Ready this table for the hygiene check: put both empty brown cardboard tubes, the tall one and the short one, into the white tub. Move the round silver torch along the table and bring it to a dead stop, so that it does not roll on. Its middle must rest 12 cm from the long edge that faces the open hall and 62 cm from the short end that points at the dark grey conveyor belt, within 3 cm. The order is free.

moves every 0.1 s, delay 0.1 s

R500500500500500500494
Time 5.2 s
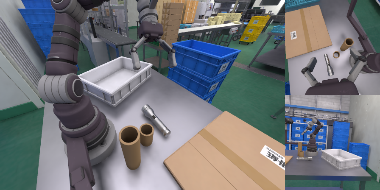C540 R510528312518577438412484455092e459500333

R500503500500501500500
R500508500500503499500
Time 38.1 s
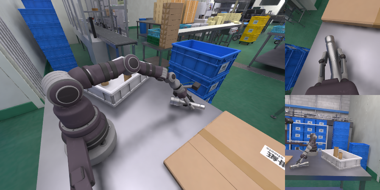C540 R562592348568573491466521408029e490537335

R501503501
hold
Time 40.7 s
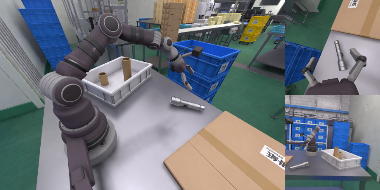C540 R553559349568573491466521408092e478511336

hold
hold
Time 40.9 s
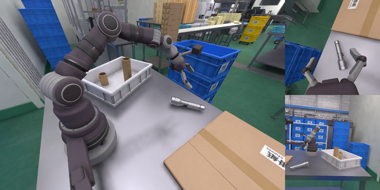C540 R553558349568573491466521408092e478511336

R500500500
hold
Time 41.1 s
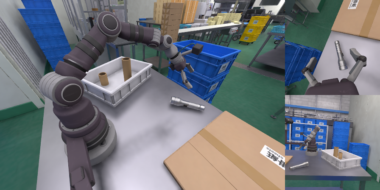C540 R553558349568573491466521408092e478511336

hold
hold
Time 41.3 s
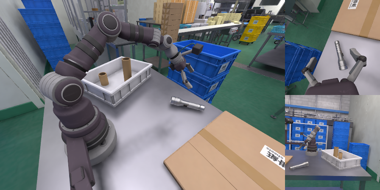C540 R553558349568573491466521408092e478511336

hold
hold
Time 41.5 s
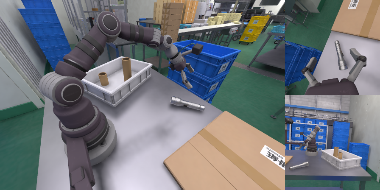C540 R553558349568573491466521408092e478511336

hold
hold
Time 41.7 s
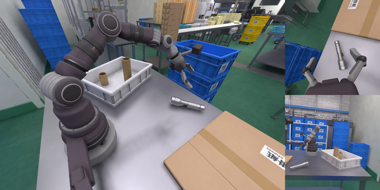C540 R553558349568573491466521408092e478511336

done
